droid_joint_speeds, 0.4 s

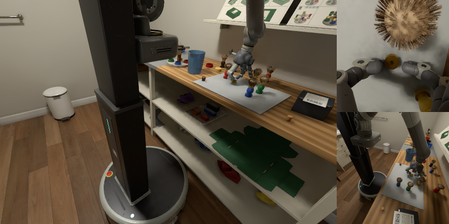R joints 30 53 18 95 -23 41 -12, 615 -133 879, 1 12 -99, 99 -12 0, 32, tips 0 -29 158, 30 123 158, 0 26 160, -30 123 159. Torso joints 864. Base. Camera -310 -583 1226, 54 64 -55, 78 -63 3

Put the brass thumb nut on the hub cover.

[-0.01, 0.05, -0.01, -0.02, 0.00, -0.03, 0.01, 0.79, 0.000, 0.000, 0.000, 0.000, 0.000, 0.000, 0.000, 0.000, 0.000, 0.000, 0.000, 0.000, 0.000, 0.000, 0.000, 0.000]
